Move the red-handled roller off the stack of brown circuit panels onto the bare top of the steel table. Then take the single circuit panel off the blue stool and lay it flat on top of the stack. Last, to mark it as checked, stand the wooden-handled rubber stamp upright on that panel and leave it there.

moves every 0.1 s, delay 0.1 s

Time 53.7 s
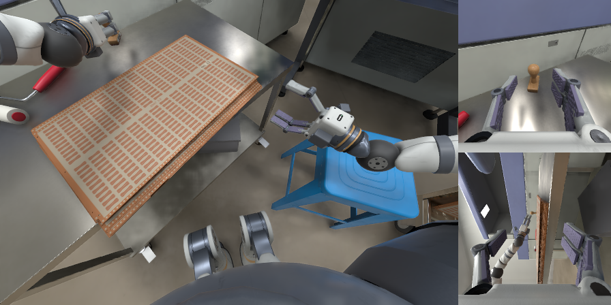C567 R533574316422500562500600500100e625531258 L405562376476531592597500525065e408505269

R500500500 L500500501
hold
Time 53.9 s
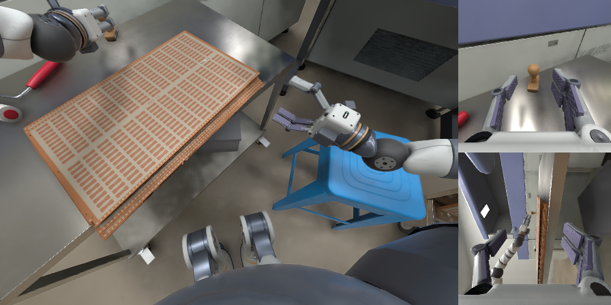C567 R533573316422500562500600500100e626532255 L405560376476531592597500525065e408504269

hold
L500501500
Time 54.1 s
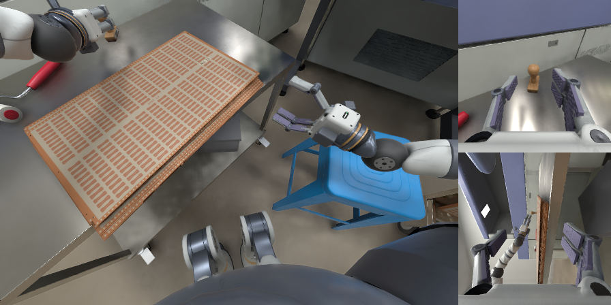C567 R533573316422500562500600500100e626532255 L405561376476531592597500525065e408505269

hold
hold
L498502506500500500490
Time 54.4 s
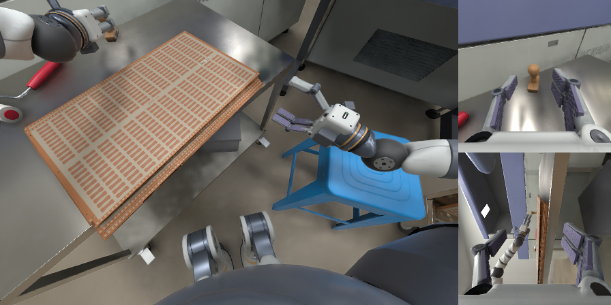C567 R533573316422500562500600500100e626532256 L405561376476531592597500525065e408505269

L496505513
L493509523
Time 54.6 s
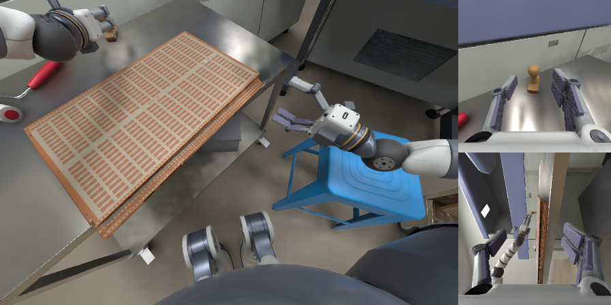C567 R533573316422500562500600500100e626532256 L404561379476531592597500525065e409506270

L491511529
L491510530
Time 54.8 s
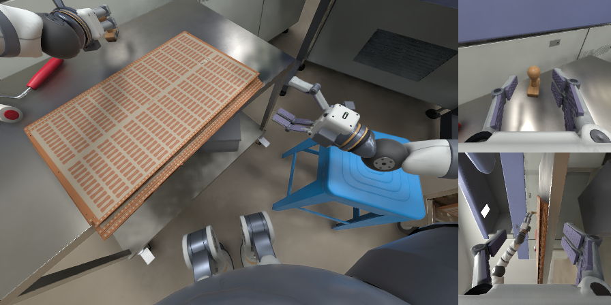C567 R533573316422500562500600500100e626532256 L402563385476531592597500525055e412511273

L492509525
L494506519
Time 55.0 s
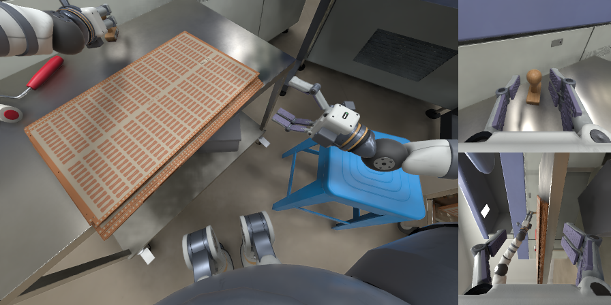C567 R533573316422500562500600500100e626532256 L401565391476531592597500525055e416517276

L496505514
hold
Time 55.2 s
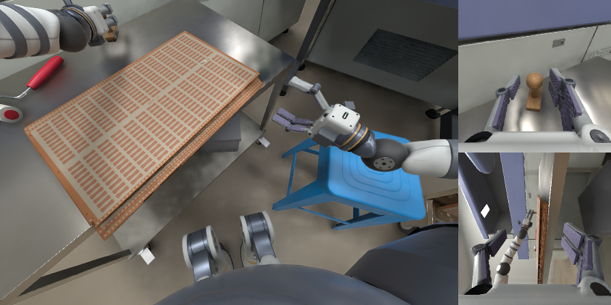C567 R533573316422500562500600500100e626532256 L400566393476531592597500525055e419521278

hold
hold
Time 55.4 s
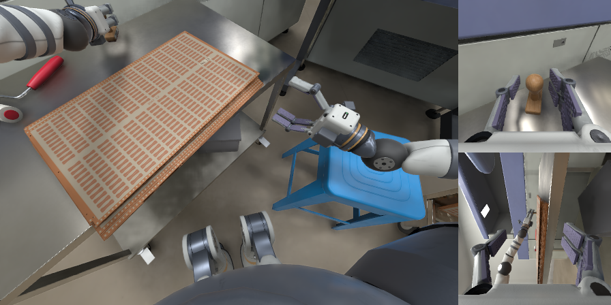C567 R533573316422500562500600500100e626532256 L400566393476531592597500525055e419522278

L500500501500500500460
L500500501500500500460
L500500500500500500460
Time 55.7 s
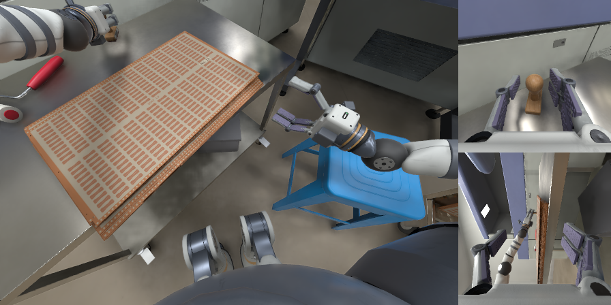C567 R533573316422500562500600500100e626532256 L400566394476531592597500525055e420522278

hold
L500500500500500500460
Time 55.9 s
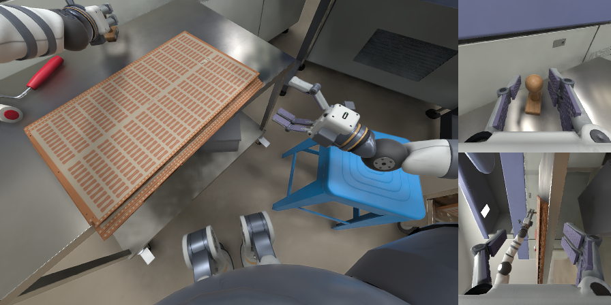C567 R533573316422500562500600500100e626532256 L400566393476531592597500525033e420522278

L500500500500500500490
L500499500500500500490
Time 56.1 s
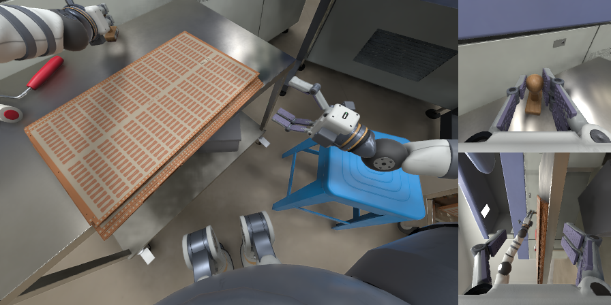C567 R533573316422500562500600500100e626532256 L400566393476531592597500525029e420522278

L500494500500500500490
L500485500
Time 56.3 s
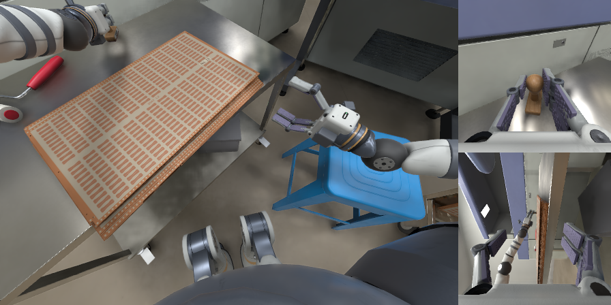C567 R533573316422500562500600500100e626532256 L400565393476531592597500525029e420522278

L500474500
L500466500
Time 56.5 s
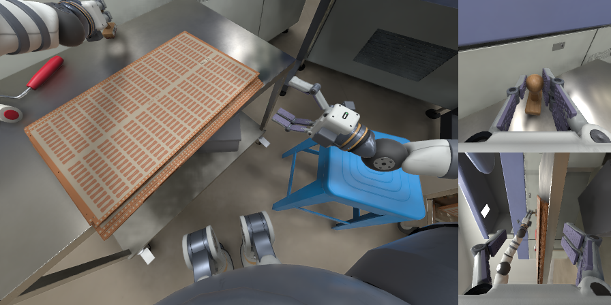C567 R533573316422500562500600500100e626532256 L400559393476531592597500525029e419518278

L500469500
L500477500
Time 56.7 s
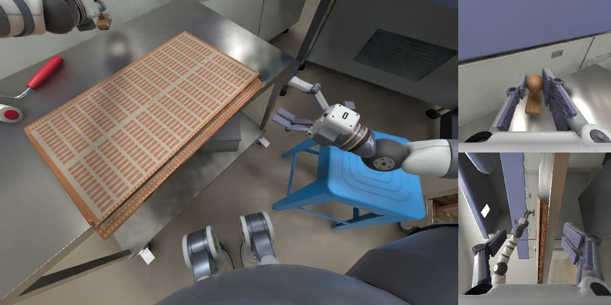C567 R533573316422500562500600500100e626532256 L400553393476531592597500525029e420513278

L500489500
hold
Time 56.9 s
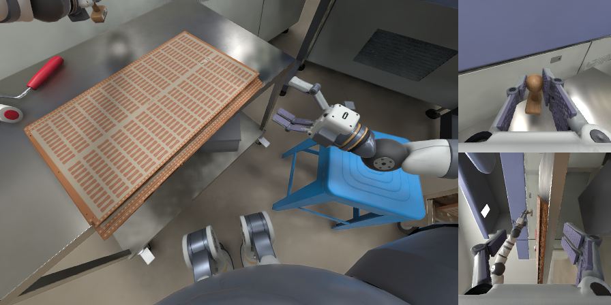C567 R533573316422500562500600500100e626532256 L400551393476531592597500525029e420510277

L500499500
hold
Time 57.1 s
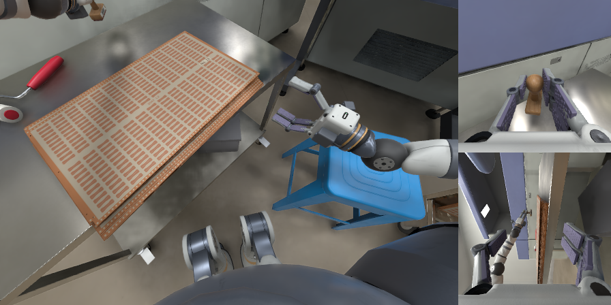C567 R533573316422500562500600500100e626532256 L400551393476531592597500525029e420510277

hold
L504501495
L510501488
L520500478e490474487
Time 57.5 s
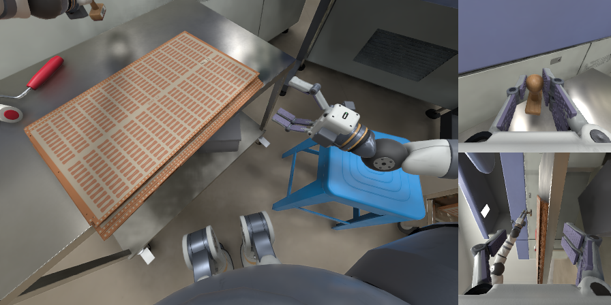C567 R533573316422500562500600500100e626532256 L402552391476531592597500526029e419508276

L529499470e491469486
L535500463e492468484
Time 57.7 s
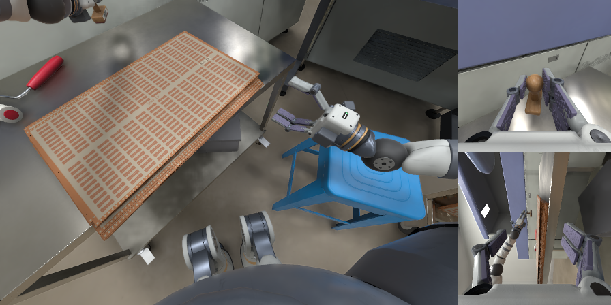C567 R533573316422500562500600500100e626532255 L405551387476530592597500525029e417502273

Re500501498 L538500459e495471485
L540501458e499474487
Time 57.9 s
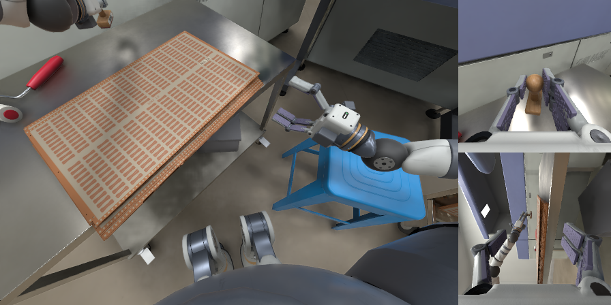C567 R533573316421500562500600500100e626532256 L414551378476530592597500525029e415496270

L540502457
R500499500 L539501457e495486489
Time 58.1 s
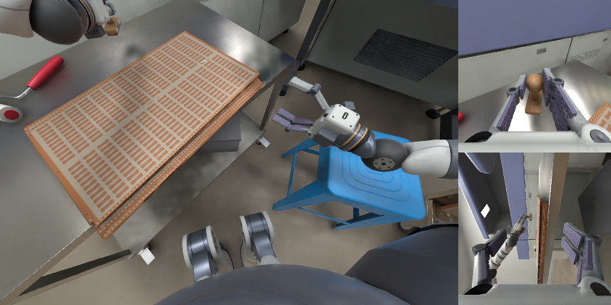C567 R533573316422500562500600500100e626532255 L420551371476530592597500525029e415492268

L540501457e487499491
L540501457e483509494
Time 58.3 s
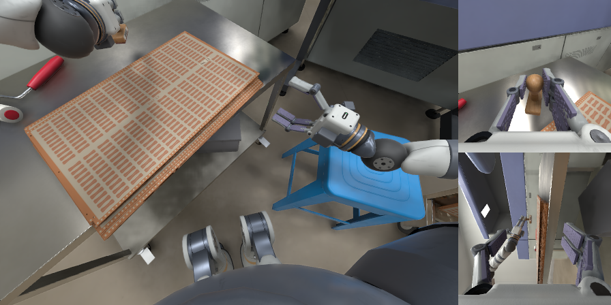C567 R533573316422500562500600500100e626532255 L428552363476531592597500525029e413491266

L540501458e485514498
L539505460e489521504
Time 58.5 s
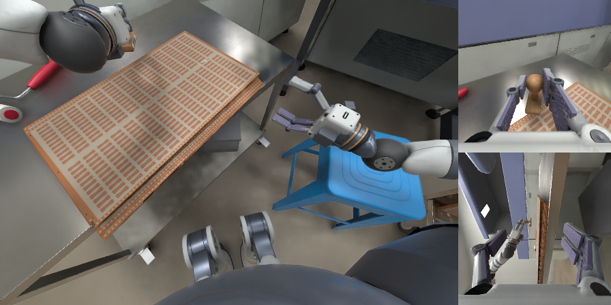C567 R533573316421500562500600500100e626532255 L436552354476531592597500525029e410493265

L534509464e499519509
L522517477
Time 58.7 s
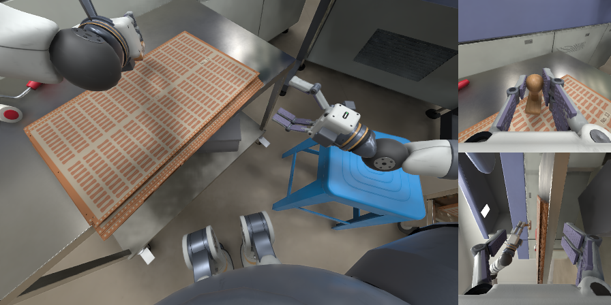C567 R533573316421500562500600500100e626532255 L443552346476531592597500525029e409497266

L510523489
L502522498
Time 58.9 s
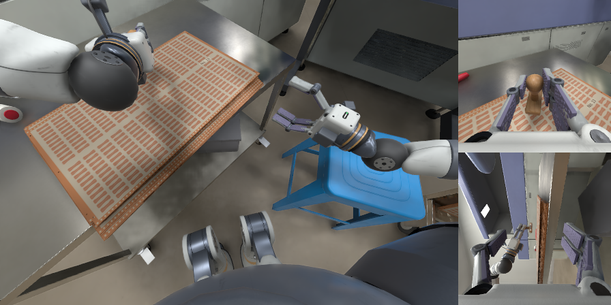C567 R533573316422500562500600500100e626532255 L447556342476531592597500525028e410500269

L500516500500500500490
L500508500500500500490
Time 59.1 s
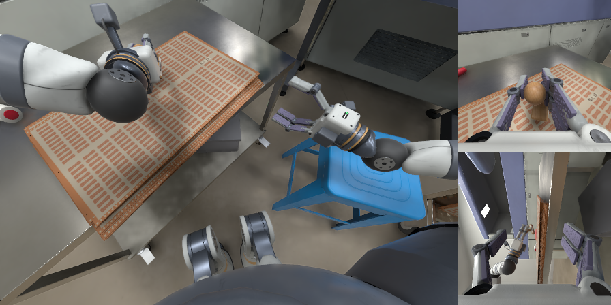C567 R533573316422500562500600500100e626532255 L447560342476531592597500525018e411502270

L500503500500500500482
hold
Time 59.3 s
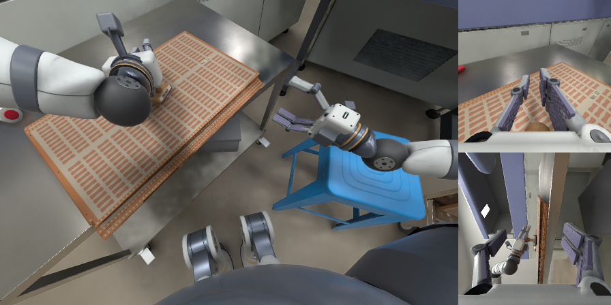C567 R533573316422500562500600500100e626532255 L447561342476530592597500526019e411503270

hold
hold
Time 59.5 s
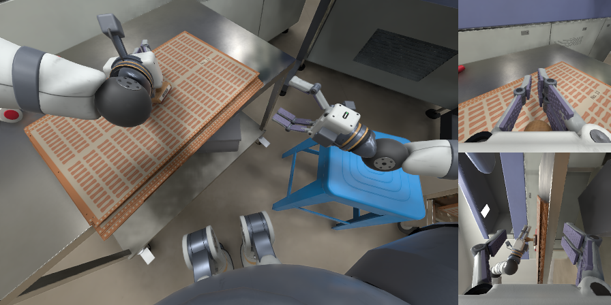C567 R533573316422500562500600500100e626532255 L447561342476530592597500526000e411503270

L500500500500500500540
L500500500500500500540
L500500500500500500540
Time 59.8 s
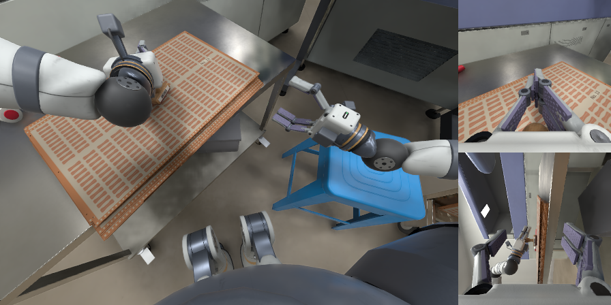C567 R533573316422500562500600500100e626532255 L447561342476530592597500526000e411503270

L500500500500500500540
L500500500500500500540
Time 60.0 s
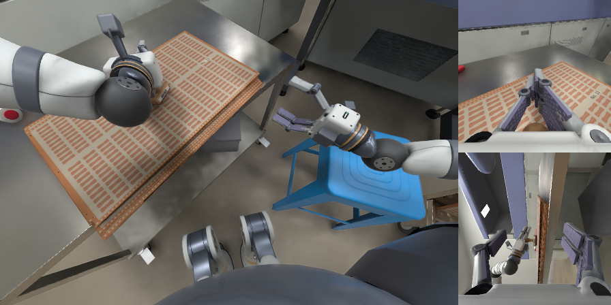C567 R533573316422500562500600500100e626532255 L447561342476530592597500526011e411503270

L500500500500500500540
L500500500500500500520
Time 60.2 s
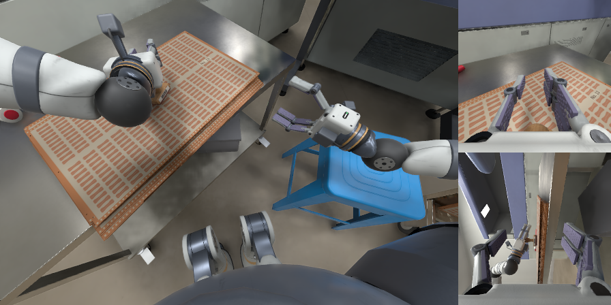C567 R533573316422500562500600500100e626532255 L447561342476530592597500526051e411503270

hold
L500500500500500500540
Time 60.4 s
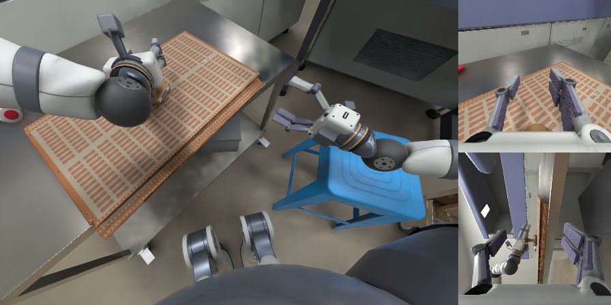C567 R533573316422500562500600500100e626532255 L447561342476530592597500526055e411503270

L500495499500500500540
L501489498500500500534
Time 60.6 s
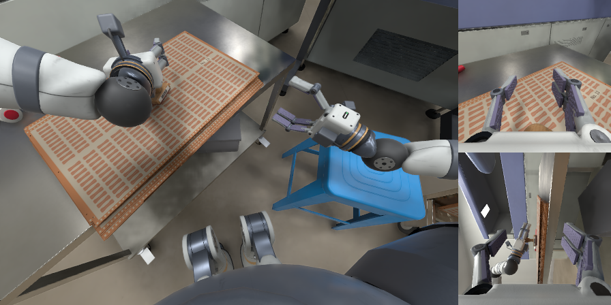C567 R533573316422500562500600500100e626532255 L447561342476531592597500526089e411502270

L501477495
L501466493
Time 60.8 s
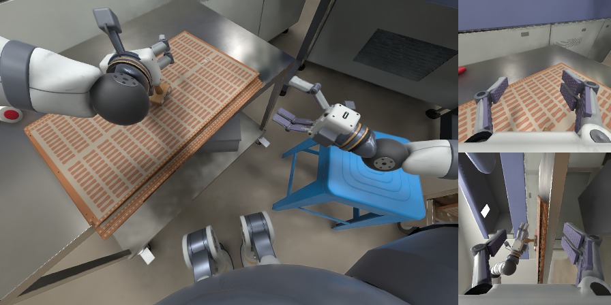C567 R533573316422500562500600500100e626532255 L447557341476531592597500525096e410500269

L502459492e487486484
L503458492e484495485
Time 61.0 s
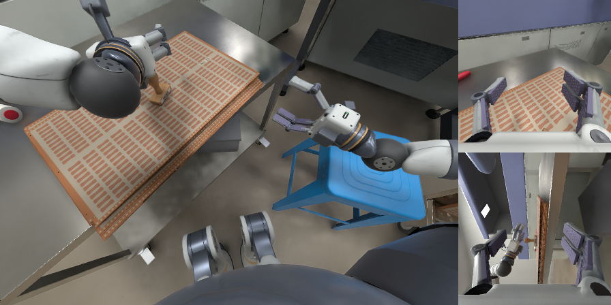C567 R533573316422500562500600500100e626532255 L448549339476530592597500525100e408496265

L502466494e484503489
L501476496e488506493
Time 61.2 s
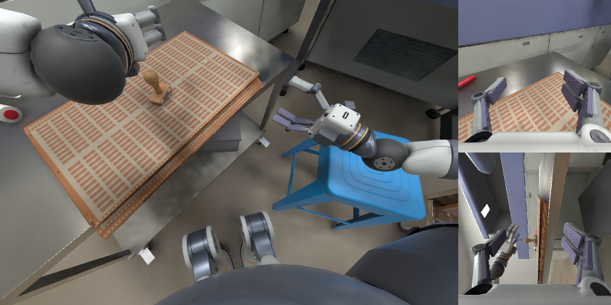C567 R533573316421500562500600500100e626532255 L448542338476531592597500525100e405496263

L500488498e493506497
hold
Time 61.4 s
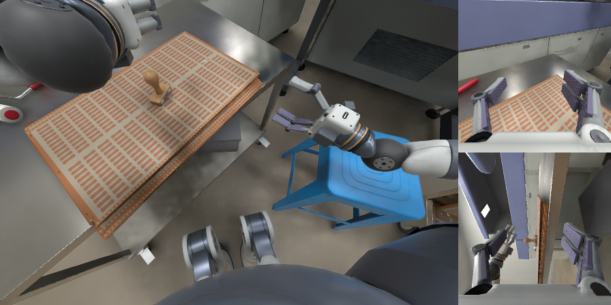C567 R533573316422500562500600500100e626532255 L448539337476531592597500526100e403498262

hold
hold
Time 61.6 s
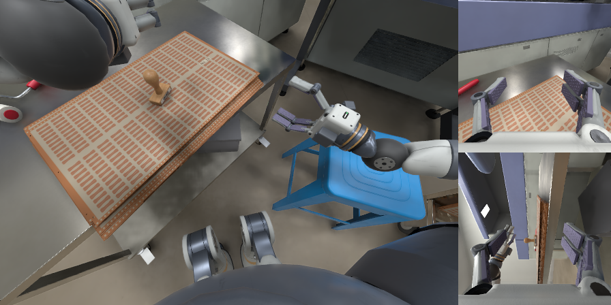C567 R533573316422500562500600500100e626532255 L448539337476531592597500525100e403498262

L500500500
hold
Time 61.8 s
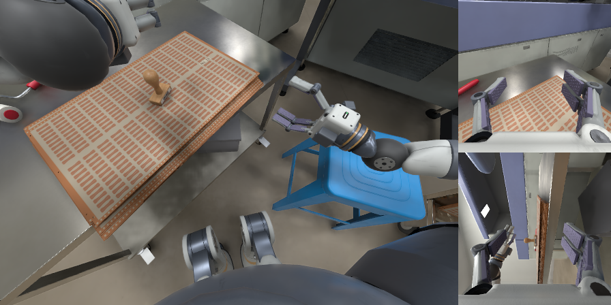C567 R533573316422500562500600500100e626532255 L448539337476531592597500526100e403498262

hold
hold
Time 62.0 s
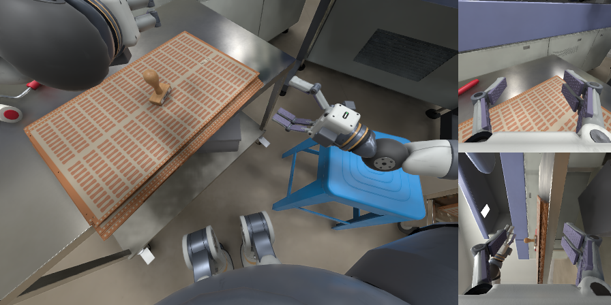C567 R533573316422500562500600500100e626532255 L448538337476530592597500526100e403498262

hold
hold
